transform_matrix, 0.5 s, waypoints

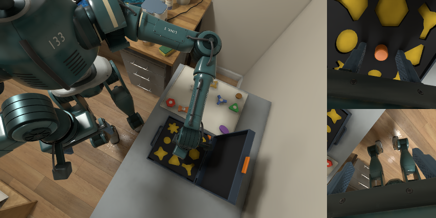R 352 9 293, 0 0 -100, 0 -100 0, 110. L 476 275 48, 0 0 -100, 58 -82 0, 57. Base. Camera 517 155 731, -32 18 -93, 47 88 1
right matrix: 1.000 -0.001 0.000 0.352 -0.001 -1.000 0.001 0.009 0.000 -0.001 -1.000 0.293; gripper: 0.110
left matrix: 0.816 0.578 0.001 0.476 0.578 -0.816 0.001 0.275 0.002 0.000 -1.000 0.048; gripper: 0.057
base: 0.000 0.000 0.000

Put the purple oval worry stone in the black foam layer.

left matrix: 0.821 0.571 0.001 0.475 0.571 -0.821 0.001 0.279 0.002 0.000 -1.000 0.060; gripper: 0.070
